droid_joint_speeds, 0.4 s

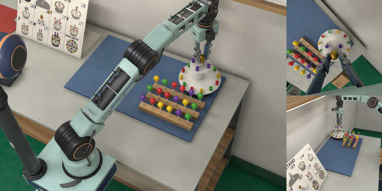R joints 24 51 17 45 -13 85 -71, 652 -190 202, 0 0 -100, 86 -51 0, 29. Torso joints 306. Base. Camera -441 -613 1421, 51 35 -78, 50 -87 -6

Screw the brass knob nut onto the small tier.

[-0.13, -0.02, -0.34, 0.00, 0.27, -0.02, 1.87, 0.84, 0.000, 0.000, 0.000, 0.000]
